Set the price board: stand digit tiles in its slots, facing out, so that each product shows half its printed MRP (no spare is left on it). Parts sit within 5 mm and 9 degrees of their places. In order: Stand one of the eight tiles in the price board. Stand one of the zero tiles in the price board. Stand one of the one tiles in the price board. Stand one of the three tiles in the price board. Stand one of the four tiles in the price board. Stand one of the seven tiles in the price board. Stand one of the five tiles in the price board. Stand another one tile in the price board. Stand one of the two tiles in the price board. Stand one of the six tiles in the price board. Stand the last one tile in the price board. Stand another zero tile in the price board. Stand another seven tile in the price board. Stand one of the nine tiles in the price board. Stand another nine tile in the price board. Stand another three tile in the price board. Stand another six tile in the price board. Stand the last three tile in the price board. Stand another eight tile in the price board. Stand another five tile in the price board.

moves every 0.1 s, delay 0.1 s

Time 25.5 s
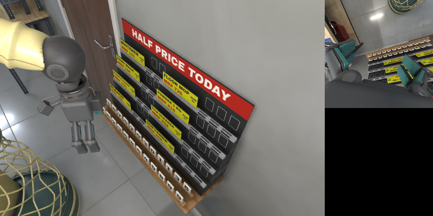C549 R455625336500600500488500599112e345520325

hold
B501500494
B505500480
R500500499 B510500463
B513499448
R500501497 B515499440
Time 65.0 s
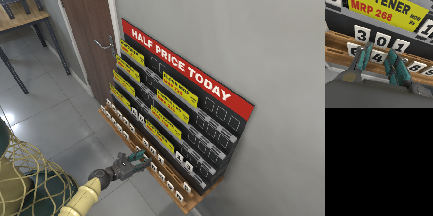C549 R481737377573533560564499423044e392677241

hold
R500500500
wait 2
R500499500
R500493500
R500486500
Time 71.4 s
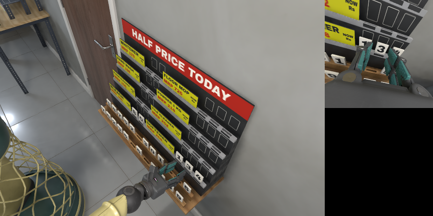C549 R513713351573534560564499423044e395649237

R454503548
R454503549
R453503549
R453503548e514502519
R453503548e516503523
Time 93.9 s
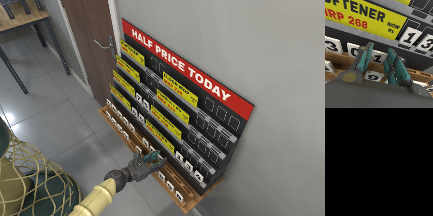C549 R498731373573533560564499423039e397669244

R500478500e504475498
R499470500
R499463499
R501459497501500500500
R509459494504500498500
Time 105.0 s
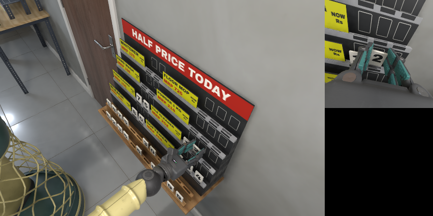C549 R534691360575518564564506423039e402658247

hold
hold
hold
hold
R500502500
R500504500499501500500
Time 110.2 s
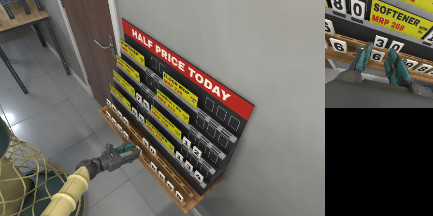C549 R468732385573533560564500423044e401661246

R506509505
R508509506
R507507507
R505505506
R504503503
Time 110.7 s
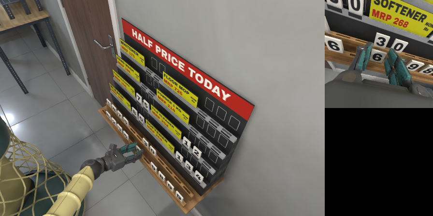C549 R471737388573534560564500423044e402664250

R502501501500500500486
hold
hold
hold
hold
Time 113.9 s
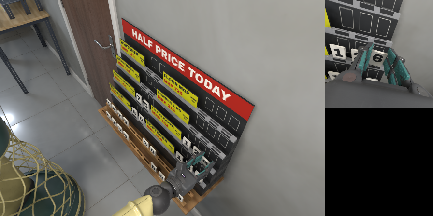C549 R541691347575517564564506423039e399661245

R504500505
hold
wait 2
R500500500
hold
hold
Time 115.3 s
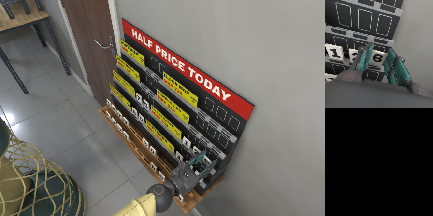C549 R543693348575517564564507423039e401663247

R502503502495500503500
R502503503493500505500
R502502503492500505500
R502503504492499505500
R502504504492500504500
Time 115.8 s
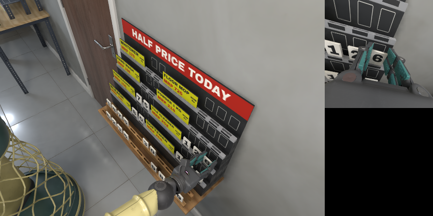C549 R544695349574526562564503423039e404650250

R501503502494500503500
R500502501497500501515
R500502500499500501505
hold
R500499501500500500500
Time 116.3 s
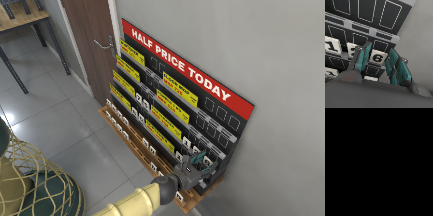C549 R544696350573534560564499423050e407639254

hold
hold
hold
R495498496
R490496492
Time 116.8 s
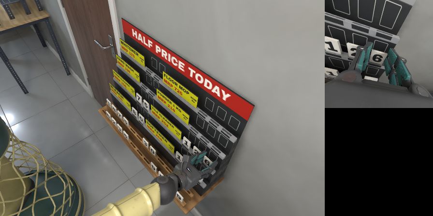C549 R544696350573534560564499423044e407639254

R484494489
R478494491
R473497499
R468500511
R463504525e497483498
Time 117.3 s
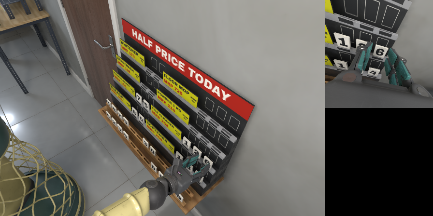C549 R534694346573534560564499423044e402634246

R460507536e501480505
R458509543e504482509
R457509545e507485513
R456511546e509488516
R457510545e510493517
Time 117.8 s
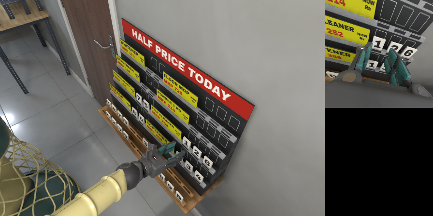C549 R513698365573533560564499423044e402626248

R457509546
R456510546499500500500
R456511546
R456510546e515499528
R456510546e516501531
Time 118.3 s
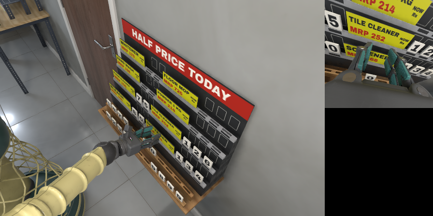C549 R489703389573533560564499423044e409623259

R456510546e516504533
R456510547e517507537
R456510546e516509538
R456509546e516509542
R455511546
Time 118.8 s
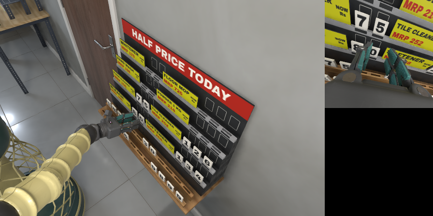C549 R465708414573533560564499423044e417626278

R456509547
R456510547
R456509546e510517551
R456510545e508518551
R459511542e505519551
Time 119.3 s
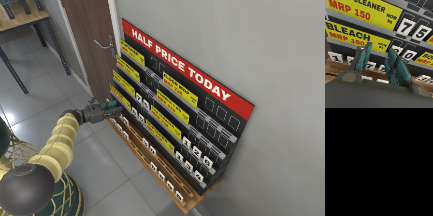C549 R441714438573533560564500423044e424634304

R463511539e503519547
R470513532
R476515526
R485516516
R493515508
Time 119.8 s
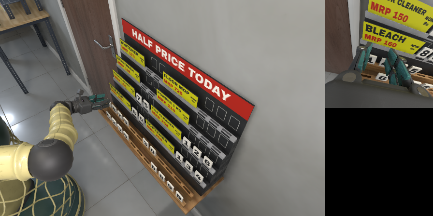C549 R422721457573533560564500423044e424645327

R498511503
R499506501
hold
R500501500
hold
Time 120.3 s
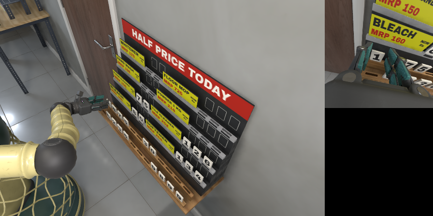C549 R421726460573533560564500423044e424650330

hold
R501503501
R503506503
R506509505e499504506
R508509507e500503504
R507508507e499505505
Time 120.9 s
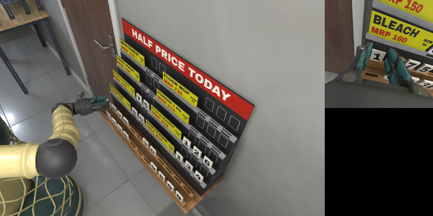C549 R422728461573533560564500423044e424652331

R506505504e500503501
R504502502e500500501
R502501501500500500486e500500501
hold
hold
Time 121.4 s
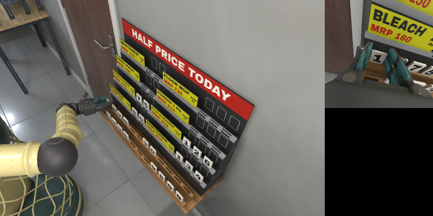C549 R425731463573533560564500423041e424653333

hold
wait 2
R500499500
R500494500
R500487500
R499476500
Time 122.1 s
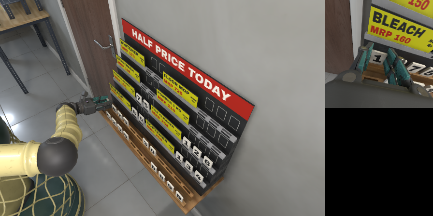C549 R425729463573533560564500423039e424652333

R499468500
R499463499e502472495
R500462497
R507465491
R516470483501500500500e500474474
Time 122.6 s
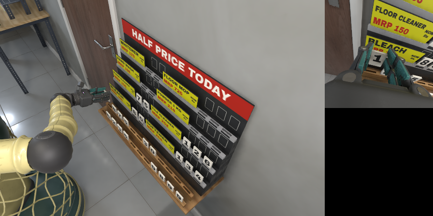C549 R425711462573534560564500423039e424640330

R528475473e499476462
R536479465501500499500e498478452
R542482460502499499500e495481447
R545484458502500499500e493485445
R545485457503500499500e490489448
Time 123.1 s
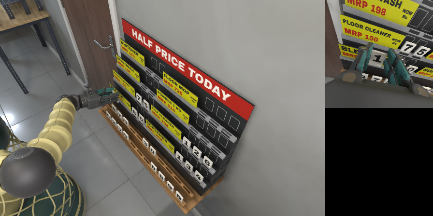C549 R443699445573531561564501423039e424628309

R545483456503500498500e488490448
R545483456503500498500e487494450
R545483457503500498500
R546484457503500498500
R545484457503500498500
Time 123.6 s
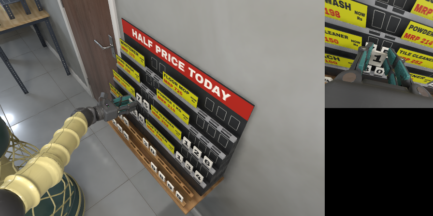C549 R467690422574526562564503423039e418623281

R545483457503500498500
R544483457503500499500e484501466
R544484457503501499500e485502470
R545484457502501498500e485506470
R545483457502500498500e486508473
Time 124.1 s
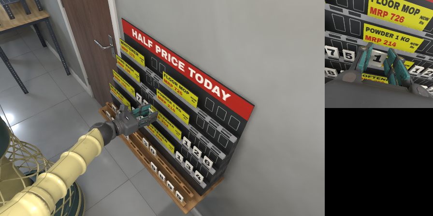C549 R492681398575521563564505423039e409624261

R544484458503500499500e488508478
R542485460502500499500e490509482
R540485463501500499500e493510487
R538487469501500499500e496509492
R535490478e501509500
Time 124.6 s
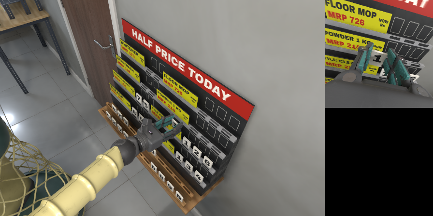C549 R515673377575518564564506423039e404628249

R531495492
R526498504
R520500510
R515501510
R509501508
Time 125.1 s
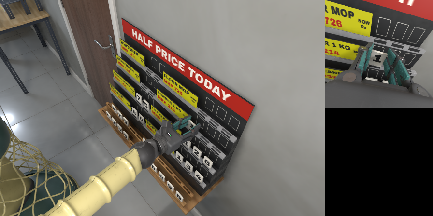C549 R530671375575517564564506424039e407632254

R504500504
R501500502
hold
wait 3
R499501500
R499503500500501500500
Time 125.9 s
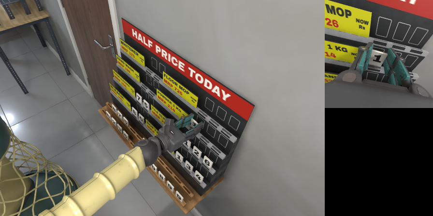C549 R532672377575517564564506423039e408633257

R499504500
R499503499
R499502499499500500500
R500502500497500502500
R502503502495499503500
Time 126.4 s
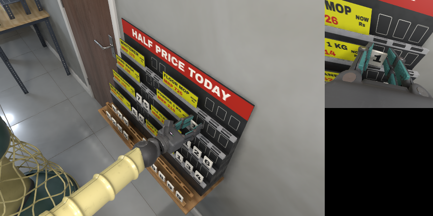C549 R531673376575517563563506423039e408634256

R502504503493500504500
R502504503492500505500
R502503503492500505500
R502502503493500504500
R501503502495500502500
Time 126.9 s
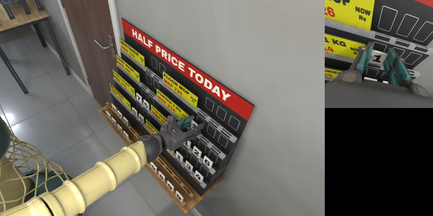C549 R532675378573529561564501423039e410617265

R500503500498500501514
R500501500499501500505
hold
R499499502500500500500
hold
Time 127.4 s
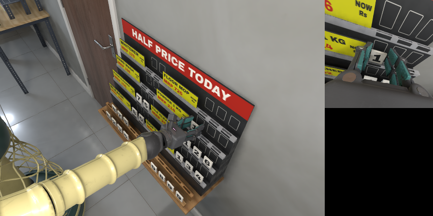C549 R532676378573534560564499423044e410611269

hold
hold
hold
hold
R496499496
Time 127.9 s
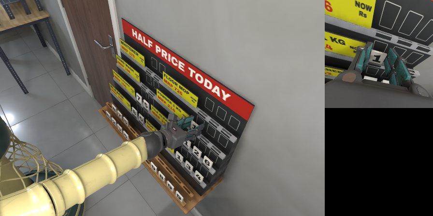C549 R532676379573534560564499423044e410611269

R490497492
R483495488500499500500
R477497487
R473507490
R469519496
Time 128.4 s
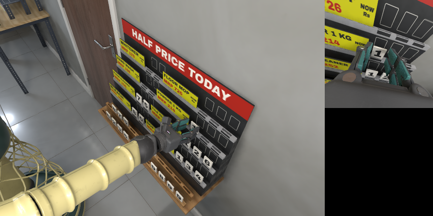C549 R526675374573533560564499423044e406609262

R466530502e495511485
R466535505e498515489
R466538508e500523490
R466541509e501528491
R466540509e501529492
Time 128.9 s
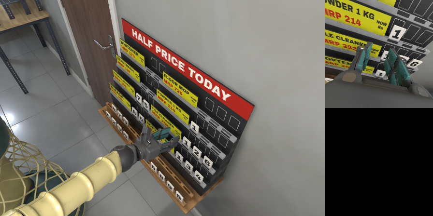C549 R508691374572534560564499423044e404616254

R466540509
R467540509
R470539508
R475537507
R481533506
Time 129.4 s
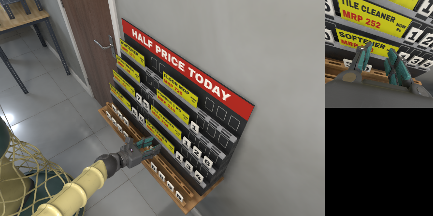C549 R491712379573533560564499423044e405633251

R489526504
R495520503e503513503
R499512501e502506504
R500507501e501506502
Re500502500
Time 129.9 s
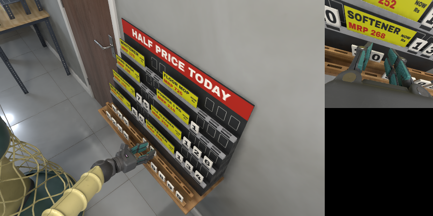C549 R485725380573533560564499423044e406643251

hold
hold
hold
R501502502
R503506504
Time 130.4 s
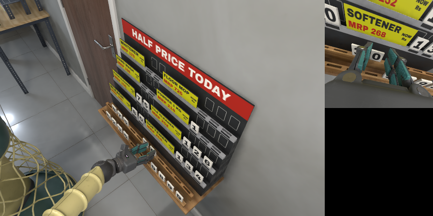C549 R485726380572533560564499423044e406644251

R505509506
R508510506
R507508506
R505505505
R504502503
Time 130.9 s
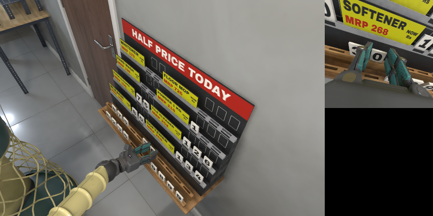C549 R488730383572534560564499423044e407648255

R502500502500500500486
hold
hold
R500500500
hold
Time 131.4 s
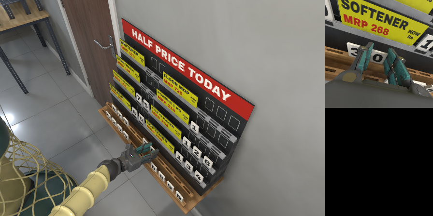C549 R489731384572533560564499423039e408649256

hold
R500499500
R500493500
R500486501
R500475500
R499467499
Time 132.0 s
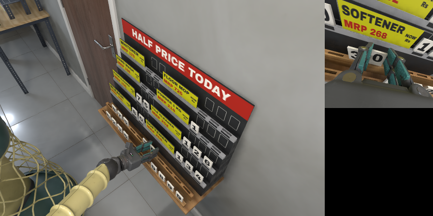C549 R489727384572534560564499423039e408646255

R500460498
R502457497
R511457492501500499500e493468493
R522459486503500499500e491477490
R534460480504500498500
